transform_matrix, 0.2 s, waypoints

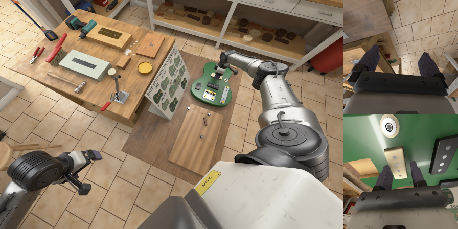R 417 -702 71, 0 0 -100, -42 91 0, 45. L 400 240 315, 0 0 -100, 0 100 0, 94. Base. Camera 201 -36 808, 26 -23 -94, -66 -75 0
right matrix: -0.909 -0.418 0.005 0.417 -0.418 0.909 -0.002 -0.702 -0.004 -0.004 -1.000 0.071; gripper: 0.045
left matrix: -1.000 0.000 0.000 0.400 0.000 1.000 0.000 0.240 0.000 0.000 -1.000 0.315; gripper: 0.094
base: 0.000 0.000 0.000

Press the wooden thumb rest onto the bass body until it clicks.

right matrix: -0.935 -0.355 -0.003 0.396 -0.355 0.935 0.004 -0.668 0.001 0.004 -1.000 0.084; gripper: 0.026
